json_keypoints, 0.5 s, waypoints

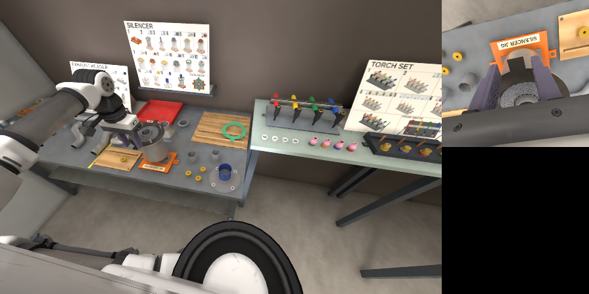R 548 402 205, -1 0 -100, -1 100 0, 40. Base. Head 11 49. Camera 247 16 610, 65 13 -75, 20 -98 0
{"arm": {"points": [549.2, 402.2, 325.4, 548.4, 372.3, 205.4, 548.1, 432.2, 205.4]}, "base": [0.0, 0.0, 0.000], "head": [0.199, 0.848]}

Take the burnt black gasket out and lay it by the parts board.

{"arm": {"points": [548.9, 402.1, 309.1, 548.2, 392.1, 189.1, 548.0, 412.1, 189.1]}, "base": [-0.1, 0.0, 0.000], "head": [0.198, 0.848]}
